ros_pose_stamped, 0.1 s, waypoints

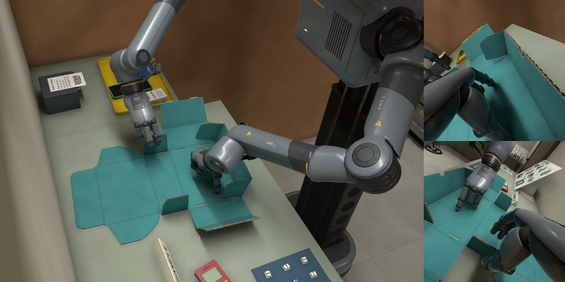R 571 -126 81, -12 1 -99, 11 99 0, 49, tips 17 17 123, 27 82 125, 6 82 124, -13 40 66. L 457 31 15, 0 -2 -100, -5 100 -2, 69, tips 17 13 121, 29 -101 125, 6 -44 75, -13 -40 67. Base. Camera 837 774 979, -33 -63 -70, -91 42 5
right_pose: {position: {x: 0.5712, y: -0.1262, z: 0.0809}, orientation: {x: -0.055, y: -0.997, z: -0.003, w: 0.063}}
right_gripper: {position: 0.0486}
right_thumb: {thumb_x: 0.0175, thumb_y: 0.0169, thumb_z: 0.1235}
right_index: {index_x: 0.0267, index_y: 0.0820, index_z: 0.1249}
right_middle: {middle_x: 0.0056, middle_y: 0.0820, middle_z: 0.1244}
right_ring: {ring_x: -0.0131, ring_y: 0.0403, ring_z: 0.0656}
left_pose: {position: {x: 0.4568, y: 0.0307, z: 0.0148}, orientation: {x: -0.025, y: 1.000, z: -0.009, w: 0.001}}
left_gripper: {position: 0.0693}
left_thumb: {thumb_x: 0.0170, thumb_y: 0.0131, thumb_z: 0.1212}
left_index: {index_x: 0.0286, index_y: -0.1014, index_z: 0.1248}
left_middle: {middle_x: 0.0056, middle_y: -0.0439, middle_z: 0.0748}
left_ring: {ring_x: -0.0131, ring_y: -0.0402, ring_z: 0.0665}
base: {forward: 0.0000, left: 0.0000, turn_left: 0.000}

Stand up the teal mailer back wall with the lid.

right_pose: {position: {x: 0.5738, y: -0.1271, z: 0.0629}, orientation: {x: -0.055, y: -0.996, z: -0.003, w: 0.064}}
right_gripper: {position: 0.0287}
right_thumb: {thumb_x: 0.0172, thumb_y: 0.0252, thumb_z: 0.1236}
right_index: {index_x: 0.0256, index_y: 0.0682, index_z: 0.1249}
right_middle: {middle_x: 0.0056, middle_y: 0.0682, middle_z: 0.1244}
right_ring: {ring_x: -0.0131, ring_y: 0.0403, ring_z: 0.0675}
left_pose: {position: {x: 0.4559, y: 0.0352, z: 0.0000}, orientation: {x: -0.031, y: 1.000, z: 0.002, w: 0.000}}
left_gripper: {position: 0.0541}
left_thumb: {thumb_x: 0.0160, thumb_y: 0.0081, thumb_z: 0.1222}
left_index: {index_x: 0.0278, index_y: -0.0900, index_z: 0.1271}
left_middle: {middle_x: 0.0056, middle_y: -0.0439, middle_z: 0.0753}
left_ring: {ring_x: -0.0132, ring_y: -0.0402, ring_z: 0.0666}
